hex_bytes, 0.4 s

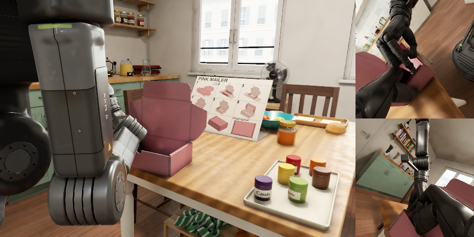R -199 271 854, -18 76 62, -23 -65 73, 0, tips 21 44 80, 17 48 125, 7 43 74, -10 40 66, -22 38 60. L -192 320 909, 9 99 15, -79 -2 61, 3, tips 15 -48 123, 21 -68 124, 4 -66 124, -12 -64 120, -28 -66 109. Base. Camera 353, 0 22 97, 100 -1 0

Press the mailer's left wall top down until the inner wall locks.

8017F580B800800800FFF8008008008078047FD7F08058078008008008008008008087F57FF800800800FF1800800800800800800800800800800800800800800800800800800
